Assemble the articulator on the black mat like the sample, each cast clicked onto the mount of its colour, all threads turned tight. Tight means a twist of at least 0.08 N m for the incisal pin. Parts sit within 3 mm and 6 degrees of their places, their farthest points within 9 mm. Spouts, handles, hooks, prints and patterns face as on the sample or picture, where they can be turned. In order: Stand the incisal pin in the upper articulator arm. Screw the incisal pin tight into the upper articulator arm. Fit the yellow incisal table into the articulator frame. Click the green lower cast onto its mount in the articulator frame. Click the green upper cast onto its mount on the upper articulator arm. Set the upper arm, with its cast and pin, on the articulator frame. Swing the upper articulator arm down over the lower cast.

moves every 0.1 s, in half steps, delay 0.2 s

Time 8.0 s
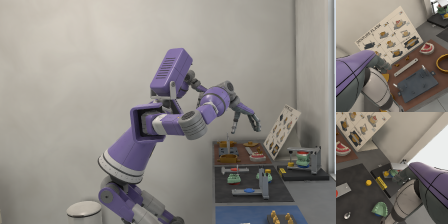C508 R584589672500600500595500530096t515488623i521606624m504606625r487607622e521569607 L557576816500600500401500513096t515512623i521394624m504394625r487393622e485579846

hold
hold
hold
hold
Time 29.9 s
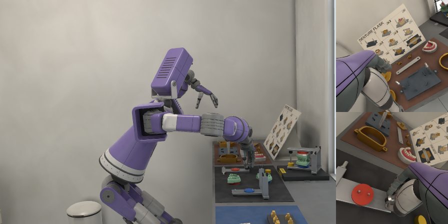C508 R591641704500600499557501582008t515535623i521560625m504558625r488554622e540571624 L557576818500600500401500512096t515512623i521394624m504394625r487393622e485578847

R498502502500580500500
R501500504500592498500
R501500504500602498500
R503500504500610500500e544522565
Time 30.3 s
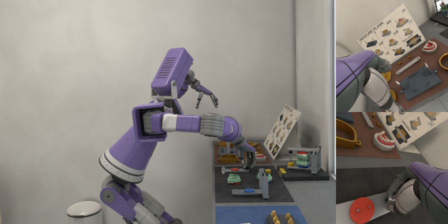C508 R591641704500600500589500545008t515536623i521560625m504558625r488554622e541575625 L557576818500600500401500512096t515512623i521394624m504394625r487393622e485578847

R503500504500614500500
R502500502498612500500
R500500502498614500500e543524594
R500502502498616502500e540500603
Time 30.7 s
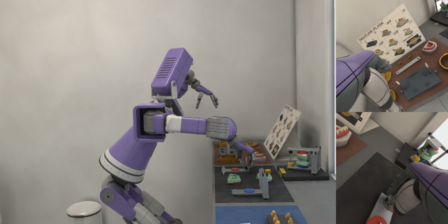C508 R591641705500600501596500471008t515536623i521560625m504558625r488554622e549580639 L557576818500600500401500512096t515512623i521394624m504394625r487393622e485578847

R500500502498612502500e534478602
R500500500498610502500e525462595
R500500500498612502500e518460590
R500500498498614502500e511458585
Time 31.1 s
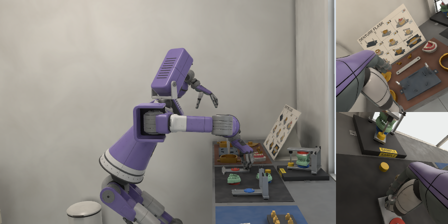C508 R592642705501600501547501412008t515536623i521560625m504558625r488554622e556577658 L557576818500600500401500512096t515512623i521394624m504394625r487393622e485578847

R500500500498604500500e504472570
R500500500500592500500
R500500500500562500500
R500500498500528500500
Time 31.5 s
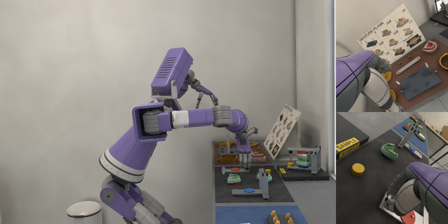C508 R592642705501600500475500403008t516536623i521560625m504558625r488554622e558572672 L557576818500600500401500512096t515512623i521394624m504394625r487393622e485578847

R500500500500506500500
Rt502509497i499493497m500498499
hold
Rt501508498i499493498
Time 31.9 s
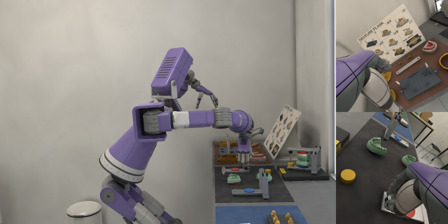C508 R592642705500600500462500407009t516535623i521560625m504558625r488554622e558574673 L557576818500600500401500512096t515512623i521394624m504394625r487393622e485578847

Rt500504499i500496499m500499500
Rt499500500i501500500m501500500
Rt500499500i500501500m500501500r500501500
R500500500500498500500t500499500i500501500m500502500r500502500
R500500500500478500500t500498500i500502500m500502500r500503500e499478496
R500500500500446500500t500497500i500503500m500504500r500504500
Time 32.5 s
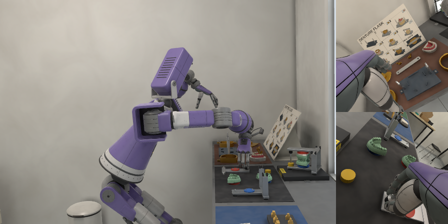C508 R592641705500600500463500407012t516534624i522562625m504559625r488554622e558574673 L557576818500600500401500512096t515512623i521394624m504394625r487393622e485578847

R498500500500416500500t500496500i500504500m500504500r500504500e497458472
R498500500500396500500t500498500i500502500m500504500
R498500498500386500500t500498500m500503500r500504500
R498500498500382500500r500508500
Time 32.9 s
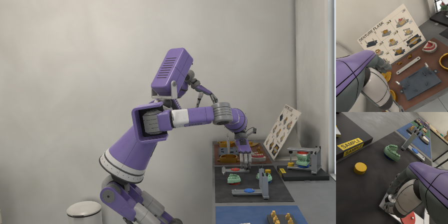C508 R592642705500600500526500403020t516530624i522566625m504564625r488559622e557566668 L557576818500600500401500512096t515512623i521394624m504394625r487393622e485578847

R498498500500382500500t499498500
R498498500500382500500i499500500e475468417
R498500498500382500500r500501500
R498500498500382500500e462476409
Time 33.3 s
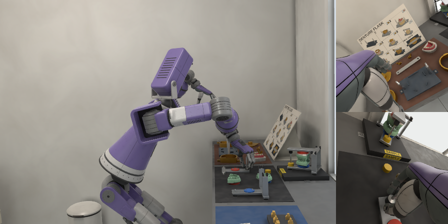C508 R592641705500600500584500446022t515529624i521566625m504565625r488566622e553560653 L557576818500600500401500512096t515512623i521394624m504394625r487393622e485578847

R497500496500378500500
R500500498500382502500e459480430
R502500498500400500500
R504498497502434500500
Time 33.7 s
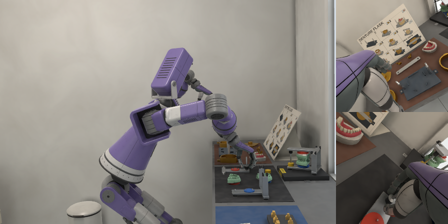C508 R591642704500600499593500536022t515528624i521566625m504565625r488566622e545555636 L557576818500600500401500512096t515512623i521394624m504394625r487393622e485578847

R502500498502456500500e492476501
R502500498500464502500
R502500500500464502500
R500500500500462502500
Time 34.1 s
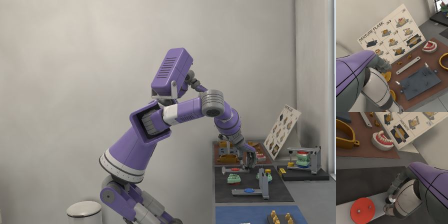C508 R591642704500600500578500562022t515528624i521566625m504565625r488566622e543550635 L557576818500600500401500512096t515512623i521394624m504394625r487393622e485578847

R502500500500466500500e504454548
R504498499500472498500e501482518
R502500500500478498500e501520484
R500500500500480500500
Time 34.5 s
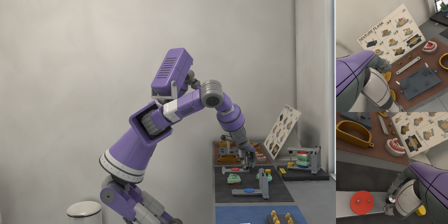C508 R591642704500600500562500579022t515528624i521566625m504565625r488566622e544542642 L557576818500600500401500512096t515512623i521394624m504394625r487393622e485578847

R498500500500480500500
R500500498500482500500
R500500500500482500500
R500500500500482500500
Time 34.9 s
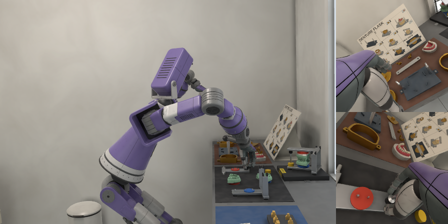C508 R591641704501600500550500586022t515528624i521566625m504565625r488566622e543552633 L557576818500600500401500512096t515512623i521394624m504394625r487393622e485578847

R502500500500482500500
R500500500500480500500
R500500500500480500500
R500500500502482500500
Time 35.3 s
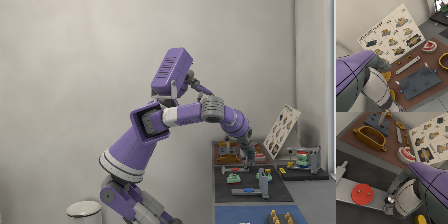C508 R591641704501600499539500592022t515528624i521566625m504565625r488566622e543560629 L557576818500600500401500512096t515512623i521394624m504394625r487393622e485578847

R500500500502482500500e498536490
R500502500500468500500
R502502498498438500500
R502502500498410500500
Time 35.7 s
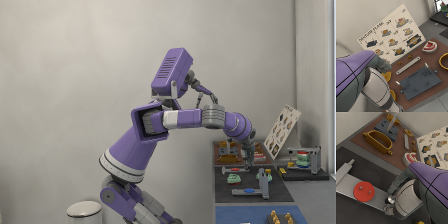C508 R591641704501600500518500598022t515528624i521566625m504565625r488566622e542568628 L557576818500600500401500512096t515512623i521394624m504394625r487393622e485578847

R502500500500392502500e543548570
R502500502500384500500
R502500502500380500500e551514615
R500500502498378500500
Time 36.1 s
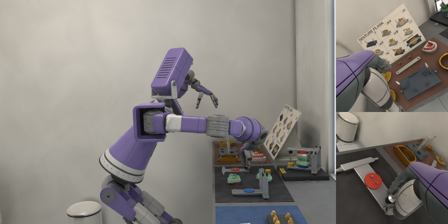C508 R592642703500600500456500590022t515528624i521566625m504565625r488566622e550578639 L557576818500600500401500512096t515512623i521394624m504394625r487393622e485578847

R502498502498380498500
R502500502498380498500
R502500502496378499500e511494612
R500500502496380499500e505500584
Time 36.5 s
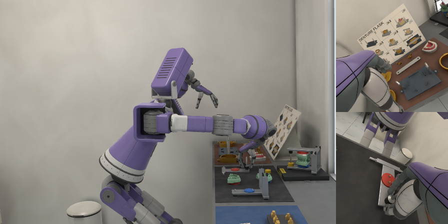C508 R592642704500600502403500526022t515528624i521566625m504565625r488566622e557580664 L557576818500600500401500512096t515512623i521394624m504394625r487393622e485578847

R502498502495394497500
R502500500498412498500
R504498499498446498500
R502500500
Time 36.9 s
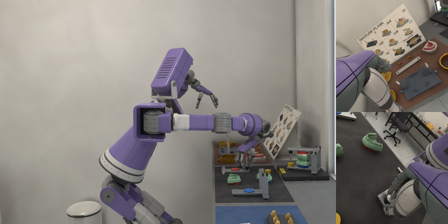C508 R592642704500600501411500454022t515528624i521566625m504565625r488566622e557580676 L557576818500600500401500512096t515512623i521394624m504394625r487393622e485578847

hold
hold
Rt500501501i500497500m500497500r500497500
R504498497t500503501i500495500m500495500r500494500
Rt500504500m500495500
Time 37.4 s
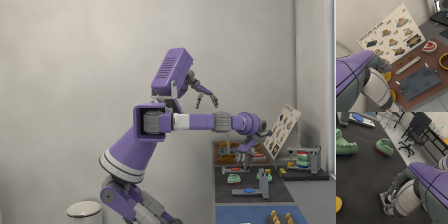C508 R592642704500600500416500445021t515529624i521564625m504564625r488565622e557579676 L557576818500600500401500512096t515512623i521394624m504394625r487393622e485578847

R502500500500502500500t500506500i500495500m500495500r500494500
Rt500505500i500495500m500499500r500494500
R500500500500506500500t500504500i500499500r500494500
R500500500500532500500t500501499i500498499m500498499
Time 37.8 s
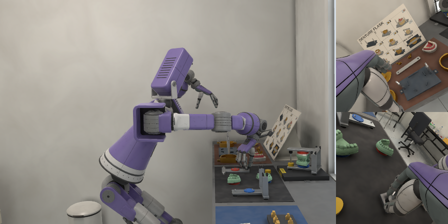C508 R592641704500600500416500446012t515534625i521561626m504561626r487558622e557579676 L557576818500600500401500512096t515512623i521394624m504394625r487393622e485578847

R500502500500562500500t501507497i500494498m501495498
R500502498500590500500t501513495i500491497m501494498
R500502498500604500500t502517495i499490497m501494498
R499500496500610500500t502516495e494510418
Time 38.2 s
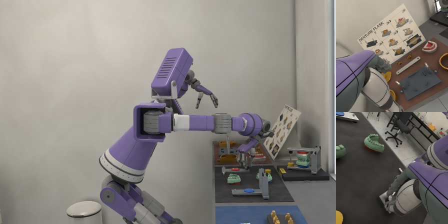C508 R592642704500600500402500480009t515535624i521559625m504560625r488554622e557582674 L557576818500600500401500512096t515512623i521394624m504394625r487393622e485578847

R500500498500612500500
R498500498500612500500
R498500498502614500500i500490496m500493497e466508376
R498502498502612498500
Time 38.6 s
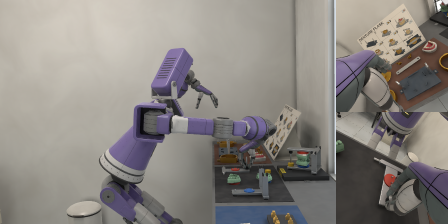C508 R592642704500600499417501555009t514536624i521559626m504560626r488554622e555584655 L557576818500600500401500512096t515512623i521394624m504394625r487393622e485578847

R500500498502612498500e450492387
R498500500502614500500
R498500500502610500500
R496500503502598500500e466460443
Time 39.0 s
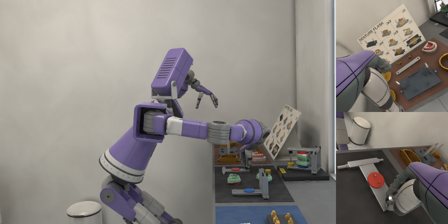C508 R592642703500600499481501598008t514536624i522558625m504560625r488554622e546583633 L557576818500600500401500512096t515512623i521394624m504394625r487393622e485578847

R498500500502586498500t504515495
R498500500500578498500
R498500500500572500500e495444495
R496502503502570502500
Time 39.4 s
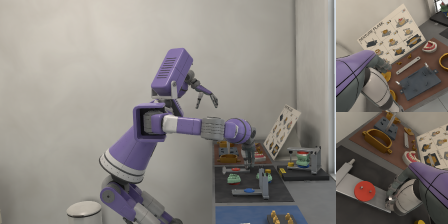C508 R592642704501600499548501588008t515536624i522558625m504560625r488554622e540575624 L557576818500600500401500512096t515512623i521394624m504394625r487393622e485578847

R496502503502568502500
R496502503500578500500
R498500502500590500500
R501500504500602500500e529526538
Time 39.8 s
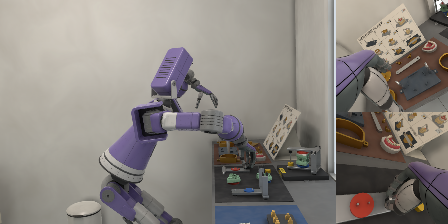C508 R591642704500600500580500560008t515536624i522559625m504560625r488554622e540571625 L557576818500600500401500512096t515512623i521394624m504394625r487393622e485578847

R503500504500608500500
R502500502500610500500e546520575
R502500502500614500500
R502500502498612500500e543522594
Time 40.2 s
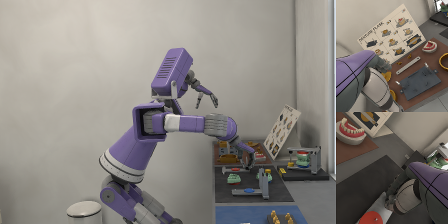C508 R592642704500600501598500481008t516536624i522559625m504559625r488554622e547576635 L557576818500600500401500512096t515512623i521394624m504394625r487393622e485578847

R500502502498612500500e537514597
R500502500498612500500e531496598
R500500500498614502500e525482595
R500500500498612502500e518468590
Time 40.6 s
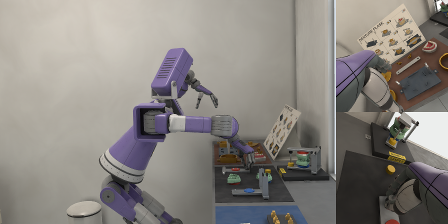C508 R592642705501600501556500417008t516536624i522559625m504559625r488554622e555578653 L557576818500600500401500512096t515512623i521394624m504394625r487393622e485578847

R498502500498612502500e513470587
R498500500498606502500e505466574
R500500500500594500500
R500500500500566500500
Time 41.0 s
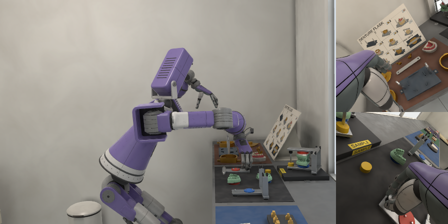C508 R592642704500600500491500400008t516536624i522559625m504559625r488554622e558572670 L557576818500600500401500512096t515512623i521394624m504394625r487393622e485578847

R498502498500532500500
hold
hold
hold
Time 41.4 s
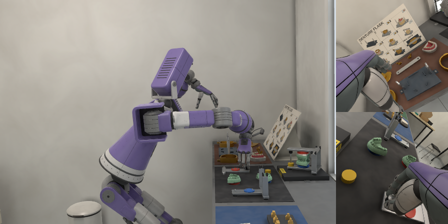C508 R592642704501600500462500407008t516536624i522559625m504559625r488554622e558574674 L557576818500600500401500512096t515512623i521394624m504394625r487393622e485578847

R500500500t501508497i499495498m500498499
Rt499500500i500499500m500499500
Rt500499500i500501500m500501500r500501500
R500500500500494500500t500498500i500502500m500502500r500502500
R500500502500466500500t500498500i500502500m500503500r500503500e499478492
R500500502500434500500t500498500i500503500m500503500r500504500
R498500500500406500500t500495500i500505500m500506500r500509500e496454466
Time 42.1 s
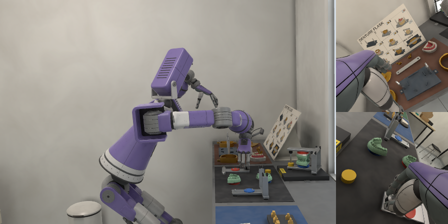C508 R592642704501600500466500406012t516534624i522561625m504560625r488555622e558572673 L557576818500600500401500512096t515512623i521394624m504394625r487393622e485578847

R498500498500388500500t499495500i499505500r500509500e495466448
R498500498500380500500i499502500m500503500r500507500
R498498500500382500500e485466427
R496500501500382500500m500499500
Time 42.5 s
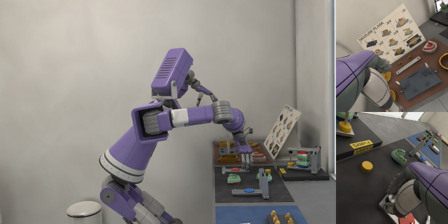C508 R592642704501600500544500410023t516528624i522566625m504566625r488565622e556565663 L557576818500600500401500512096t515512623i521394624m504394625r487393622e485578847

R496500499500380502500e471464414
R495500497500382502500
R498498498500380500500e459482408
R500498498500380500500e457480416
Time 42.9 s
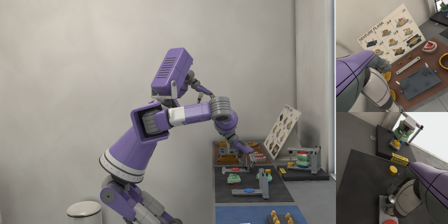C508 R592642704500600500593500462023t515528624i521566625m504566625r488566622e551559646 L557576818500600500401500512096t515512623i521394624m504394625r487393622e486579847

R499500496500386500500
R501502496502412500500e474478466
R504500497502442500500
R504500499500456502500
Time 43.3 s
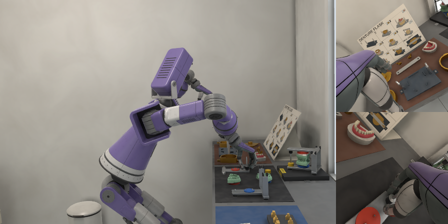C508 R591642704500600499591500541023t515528624i521566625m504566625r488566622e544554634 L557576818500600500401500512096t515512623i521394624m504394625r487393622e485578847

R502500500500460502500
R500500500500462500500
R500500498500462500500e505448552
R504498497500470500500e504468536
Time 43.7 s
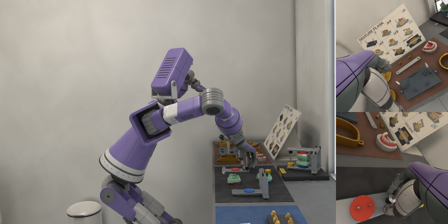C508 R591642704500600500573500568023t515528624i521566625m504566625r488566622e543547637 L557576818500600500401500512096t515512623i521394624m504394625r487393622e485578847

R506498499502478498500e500502500
R500502502502480500500e497540462
R498502500500480500500
R500500498500480500500
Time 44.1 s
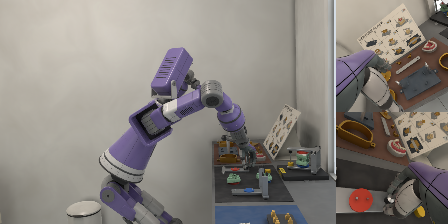C508 R592642704501600500559500581023t515528624i521566625m504566625r488566622e544546639 L557576818500600500401500512096t515512623i521394624m504394625r487393622e485578847

R500500498500480500500
R500500500500482500500
R500500500500482500500
R500500500500482500500
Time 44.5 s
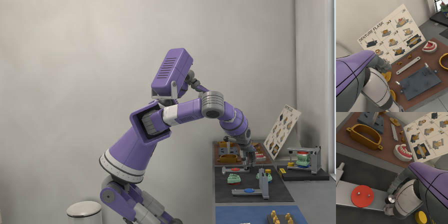C508 R592642704501600500547500588023t515528624i521566625m504566625r488566622e543556631 L557576818500600500401500512096t515512623i521394624m504394625r487393622e485578847

R500500500500480500500
R500500500500482500500
R500500500500482500500e501536494
R500500500500472500500
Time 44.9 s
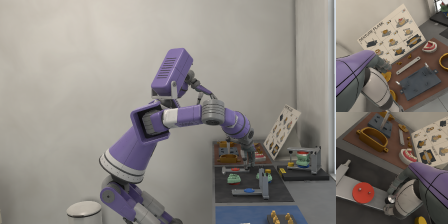C508 R592642704501600500534500594023t515528624i521566625m504566625r488566622e542563629 L557576818500600500401500512096t515512623i521394624m504394625r487393622e485578847

R502500498498444500500
R502502498498416500500
R504502499500396500500e539552562
R502502502500384500500
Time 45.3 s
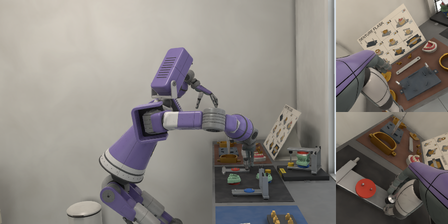C508 R592642703500600499506501600023t515528624i521566625m504566625r488566622e545574630 L557576818500600500401500512096t515512623i521394624m504394625r487393622e485578847

R502500502500378500500e552522613
R500500502498378500500
R502498502498380500500
R502500502498378500500e525496632
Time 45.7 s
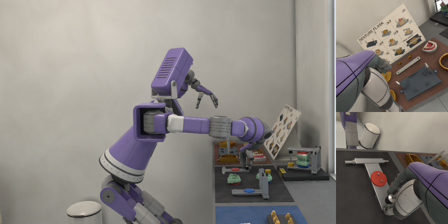C508 R592642703500600501432500574023t515528624i521566625m504566625r488566622e554580650 L557576818500600500401500512096t515512623i521394624m504394625r487393622e485578847

R502500502498380498500
R502498502495380497500e505500586
R502498502495390497500
R502498502496406499500
